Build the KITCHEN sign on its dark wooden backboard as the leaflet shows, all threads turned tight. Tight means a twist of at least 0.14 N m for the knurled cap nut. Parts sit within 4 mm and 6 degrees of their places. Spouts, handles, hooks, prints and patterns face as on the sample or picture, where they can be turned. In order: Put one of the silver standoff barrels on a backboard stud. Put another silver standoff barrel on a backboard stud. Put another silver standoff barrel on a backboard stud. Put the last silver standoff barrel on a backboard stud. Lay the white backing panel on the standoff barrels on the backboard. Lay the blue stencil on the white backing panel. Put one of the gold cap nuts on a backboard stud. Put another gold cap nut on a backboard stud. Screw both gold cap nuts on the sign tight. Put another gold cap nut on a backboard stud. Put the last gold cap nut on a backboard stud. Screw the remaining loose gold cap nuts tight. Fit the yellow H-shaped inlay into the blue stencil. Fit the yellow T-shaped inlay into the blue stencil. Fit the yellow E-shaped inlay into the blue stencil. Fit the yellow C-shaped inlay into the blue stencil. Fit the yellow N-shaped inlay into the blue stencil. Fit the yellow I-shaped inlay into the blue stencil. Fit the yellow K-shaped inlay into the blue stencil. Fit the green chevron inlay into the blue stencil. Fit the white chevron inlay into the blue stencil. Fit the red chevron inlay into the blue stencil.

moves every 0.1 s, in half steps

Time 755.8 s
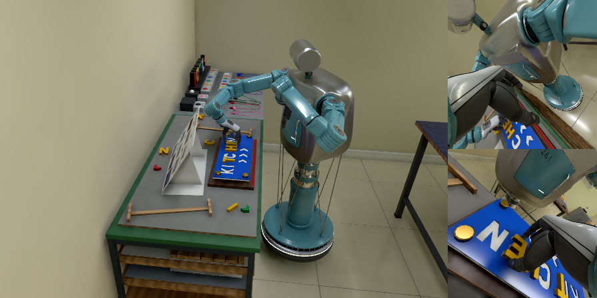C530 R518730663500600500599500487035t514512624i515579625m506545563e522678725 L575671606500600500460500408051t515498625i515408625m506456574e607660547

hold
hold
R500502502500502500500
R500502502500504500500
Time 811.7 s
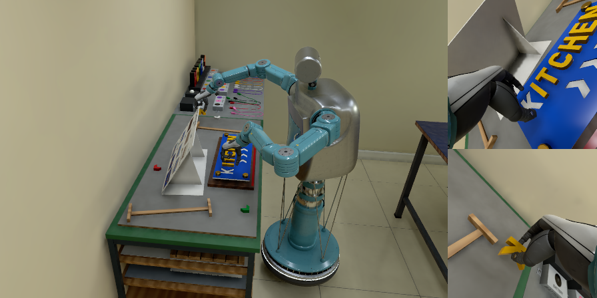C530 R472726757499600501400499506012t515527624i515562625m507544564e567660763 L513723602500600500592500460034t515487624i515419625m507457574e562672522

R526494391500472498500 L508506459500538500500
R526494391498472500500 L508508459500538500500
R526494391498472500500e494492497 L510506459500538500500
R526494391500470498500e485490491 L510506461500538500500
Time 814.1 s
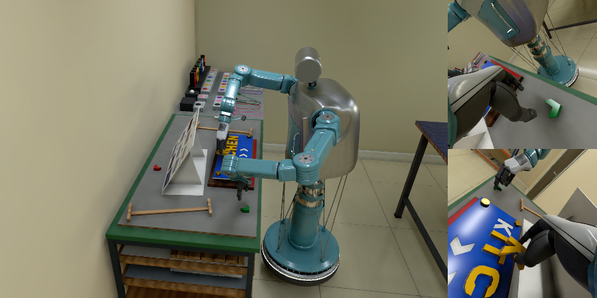C530 R505719617500600501467501406013t516526624i515563626m507545563e530654708 L526731550500600500450500414035t515487624i515419625m507457574e576672511

R526506395498472500500e491520408 L510506461498538500500
R520522412498474500500 L509506463498534500500
R513542441500478500500t500509498i501491497 L507506467500530500500
R505544471500486500500t501511498i502489497 L506504479500520500500
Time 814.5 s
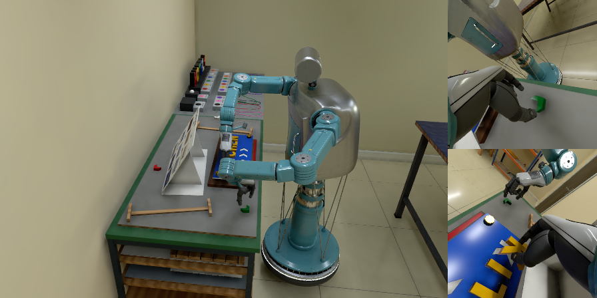C530 R509723599500600501485501401013t516526624i515563626m507545563e528660691 L528732542500600500430500429035t515487624i515419625m507457574e574673512

R503524490t501512498 L503502492498510500500
Rm500500499
hold
hold
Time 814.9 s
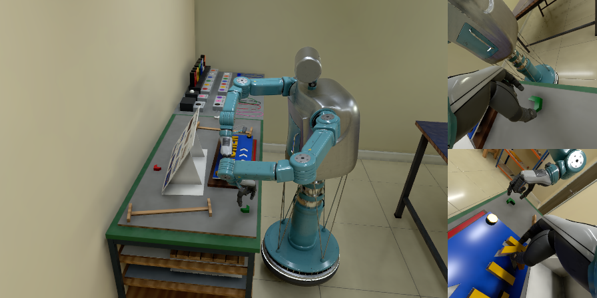C530 R509726597500600500487500401012t516527624i516563626m507545563e529663689 L528733541500600500427500432035t515487624i515419625m507457574e574673512

R498510500498502500500
R498520500498506500500t501507499i501492498
R498522500m500500501
R498514500t501507498
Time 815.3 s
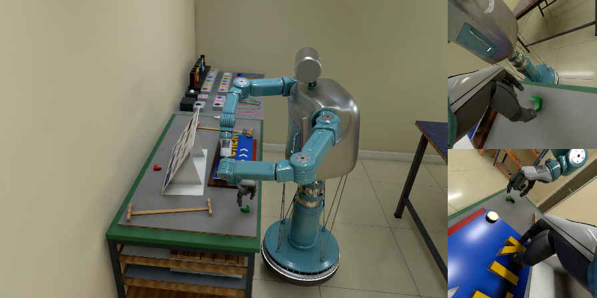C530 R509729597500600499485499401013t516526625i516563626m507545562e529664689 L528733541500600500427500432035t515487624i515419625m507457574e574673512

R498508500
R500506500
hold
hold
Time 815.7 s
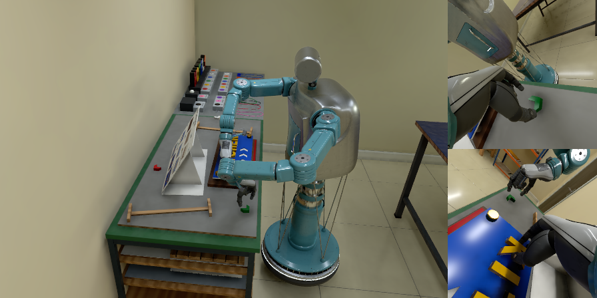C530 R509730597500600499485499401013t516526624i516563626m507545563e529665689 L528733541500600500427500432035t515487624i515419625m507457574e574673512

Rt500509498i501491497
Rt500511498i501489497
Rt501512497
Rt501506499i501494499
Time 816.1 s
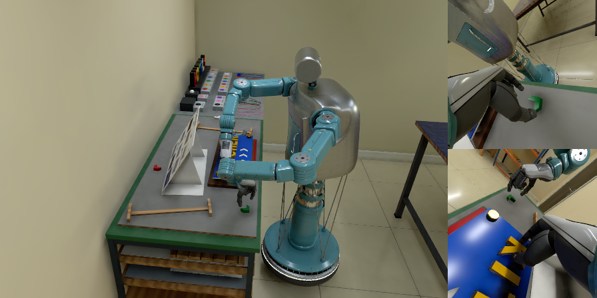C530 R509730597500600499485499401012t516526624i515563626m507545563e529665689 L528733541500600500427500432035t515487624i515419625m507457574e574673512

R500504500502498500500t501500500i501500500
Rt500499500i500501500
R500502500500500500500t500498500i500502500
Rt500498500i500502500
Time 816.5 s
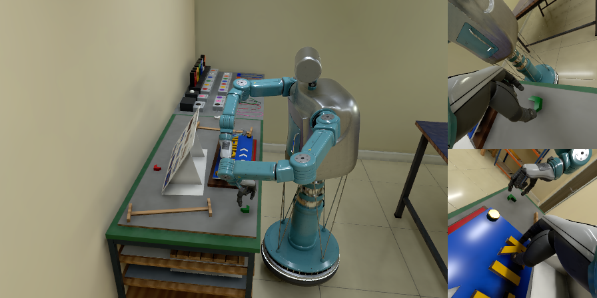C530 R509731597500600500485500401015t516525624i515564626m507545563e529665689 L528733541500600500427500432035t515487624i515419625m507457574e574673512

R498496500t500497500i500503500
R500488500t500495500i500506500m500499504
R500476500t500497500m500500506
R500476500t499500500m500500506
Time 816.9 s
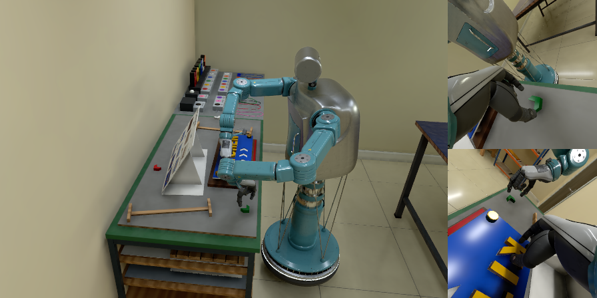C530 R509728597500600500485500401021t516521624i516570626m507544567e529664689 L528733541500600500427500432035t515487624i515419625m507457574e574673512

R500486500m499500506
R500496500m499499505
Rt500501500
Rm500500502
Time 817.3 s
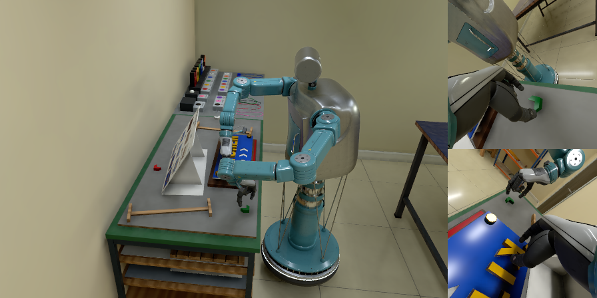C530 R509727597500600500485500401021t515522624i516571626m506543573e529663689 L528733541500600500427500432035t515487624i515419625m507457574e574673512

R500500500500506500500t500503500i499495499
R500500500500530500500t500505500i499493499
R500500500500554500500e502470496
R502500500500570500500t500504500i500495500e501492494
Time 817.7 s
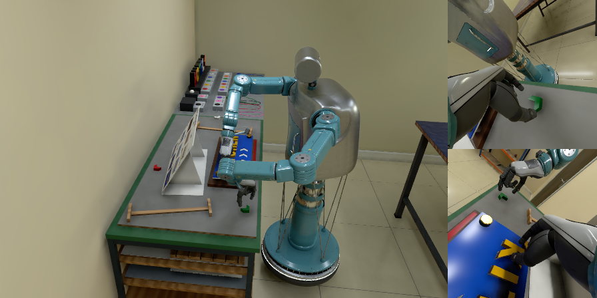C530 R509727597500600500466500406014t515526624i515566625m506543574e529660689 L528733541500600500427500432035t515487624i515419625m507457574e574673512

R500500500500580500500t500504500
R500500498500586500500t500504500
R500498498500588500500t500503499i500497499e506516455
R500500498498588500500t500507498i501492498m500500498e507550451
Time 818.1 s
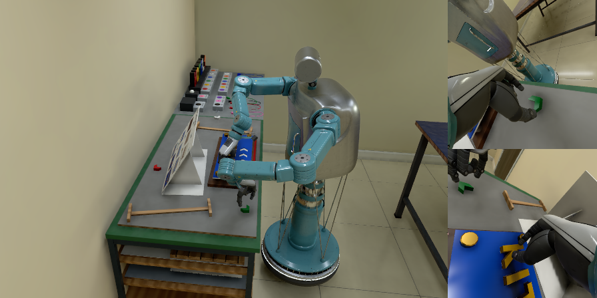C530 R509726597500600501419500441008t515530624i515563625m506543574e529661683 L528733541500600500427500432035t515487624i515419625m507457574e574673513

R500500500498588502500t500501500i500499500m500500501e513576447
R500498504500578500500t500505499i500496499m500500499e519574448
R503496510502560500500t501509497i502492497m500500497
R503498516502544500500t500498501i500503501m500500501
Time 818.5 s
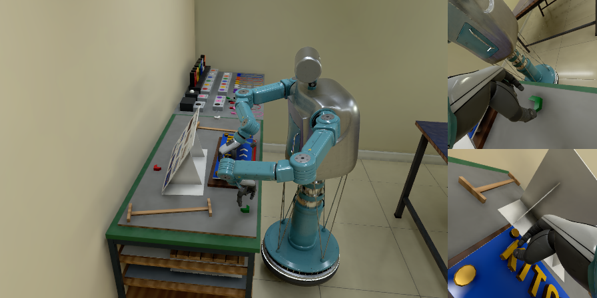C530 R509726598500600500400500492000t516536623i516556624m506543572e532674674 L528733541500600500427500432035t515487624i515419625m507457574e574673512

R503504516500538500500i499506502
R503510512500530500500m500500502
R503512506m500500501
R502514502
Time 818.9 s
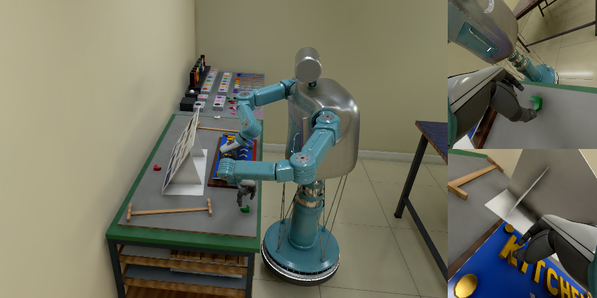C530 R510727600500600500401500512006t515532624i516562625m506543574e534676671 L528733541500600500427500432035t515487624i515419625m507457574e574673512

R500514500
R500516500
R500516500
R500518500
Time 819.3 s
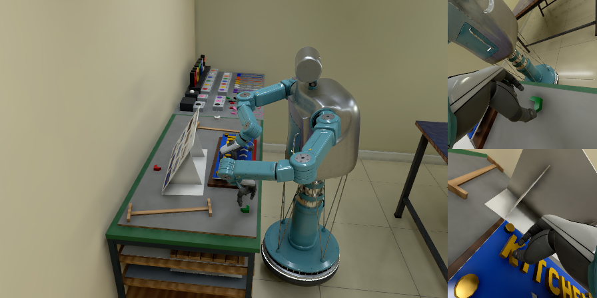C530 R510728600499600500401499512006t515532624i515562625m506543575e534676671 L528733541500600500427499432035t515487624i515419625m507457574e574673512

hold
R500518502502500498500i500501500
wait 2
R500502500t500496500i499505500 L496520500500502500500t500496500i500503500
R500486500t500489500i499511500 L494540501502504500500t500494500i500505500
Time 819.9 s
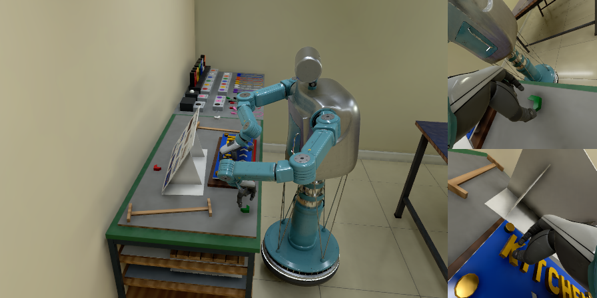C530 R510728601500600500401500513007t515531624i515563625m506543575e534676671 L528734541500600500426500432034t515487624i515419625m507457574e574673513

R500466500t500486500i500514500 L496546500t500494500i500505500
R500456500t500492500i500507500 L500536502t500496500i500505500
R500470500t500498500i500501500 L502520502t500497500i500505500
Lt500497500i500505500
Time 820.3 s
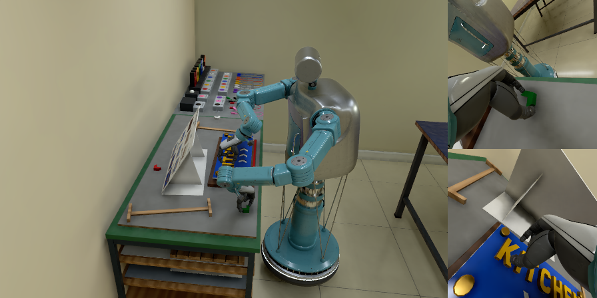C530 R510721601500600500401500512023t515520624i515573625m506543575e533673671 L528742542500600500425500433024t515480624i515427625m507457574e573676514

Lt500497500i500505500
Lt500496500i500505500
Lt500501500i500501500
Lt500495499i501505499m500500499
Lt500489498i501511498m500500497
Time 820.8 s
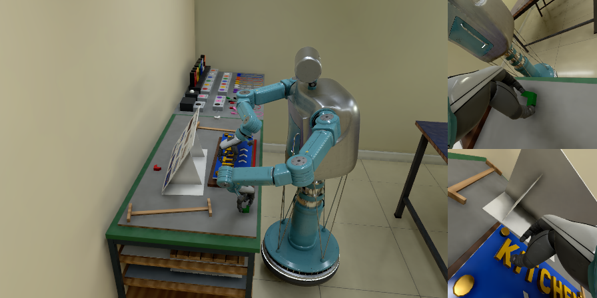C530 R510721601500600501401500512022t515521624i515573625m506543574e533673671 L528742541500600500425500433021t515479624i515429625m507457574e573676514

Lt501484496i502515496
Lt501485497m500500497
Lt501484497i502516496m500500497
Lm500500497
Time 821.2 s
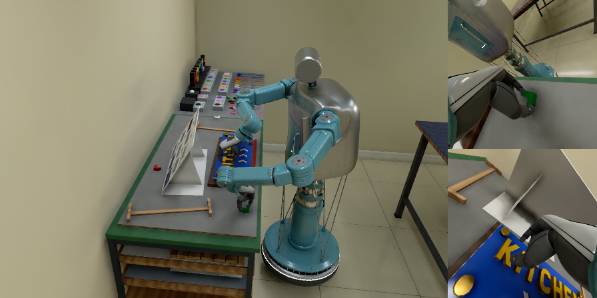C530 R510721601500600501401500512022t515521624i515573625m506543574e533673671 L528742541500600500425500433019t515478624i515431625m507456570e573676514

R500500518t500494500i500506500 L500488500500496500500m500500497
R497500551500496500500t500491500i500509500 L500466504500490500500m500500497
R494502583500494500500 L499448508500480500500
R493502599500492500500t500496500i500504500e478498605 L499446514500470500500m500500497e519474484
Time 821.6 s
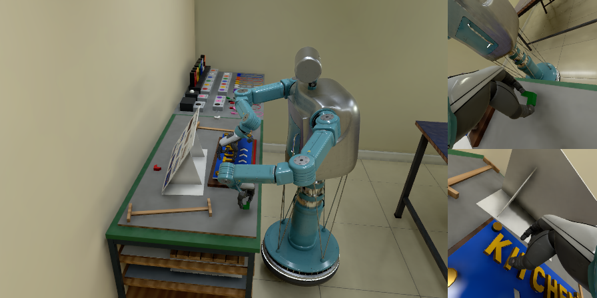C530 R509721610500600500401500510033t515514624i515580625m506543574e531674681 L528736542500600500431500428019t515478624i515431625m507456567e574674513

R494502605500492500500e484494612 L500454522500462500500
R492500607500492500500 L501462534500460498500
R492502607500492498500 L500470544500460498500t502484496m500499498
R492502607502492498500 L500478548500462500500
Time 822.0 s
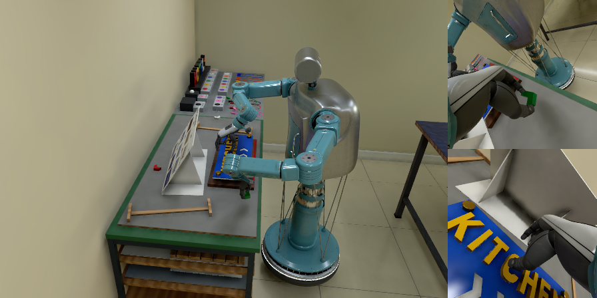C530 R507722632500600500400500504035t515512624i515581625m506543574e529674705 L528727549500600500453500412019t515478624i515431625m507456564e579671509

R494502607502492500500e523490614 L503486550500462500500
R494502607500492500500 L503488552502460500500
R492502609500492500500 L501490554502460500500
R492502609502492498500 L501492554500462500500
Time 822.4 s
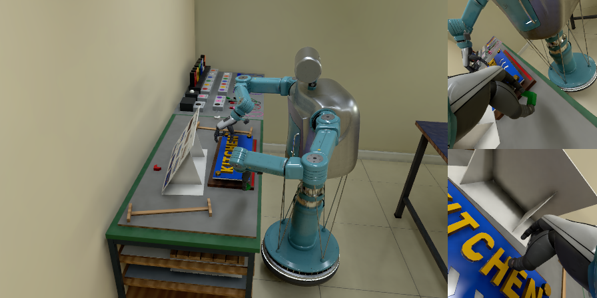C530 R506722652499600500400499499035t515512624i515581625m506543574e536672729 L528725558500600500477500403019t516477624i515431625m507455563e583670507

R492502607502490500500 L501494552500462500500
R494502607500492500500e572486600 L501494552502460500500
R494500607500492500500e579482593 L501494554502460500500
R492500607500492500500e584484583 L501494554500460500500
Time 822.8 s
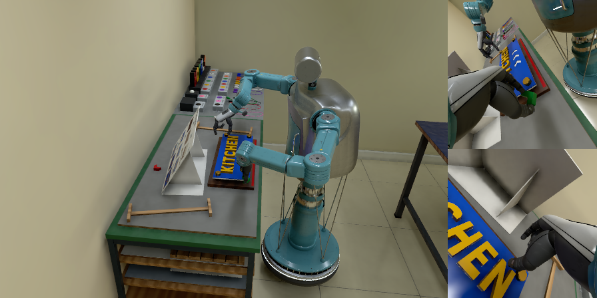C530 R505722677499600500400500491035t515512624i515581625m506543574e551670750 L528723571500600500508500400019t516477624i515431625m507455563e585669507

R492502609500492500500 L501494554500460500500
R492502609500492498500 L501492554500462502500
R492502607500492500500 L503492554500462502500
R492502607502492500500 L501494554502460500500
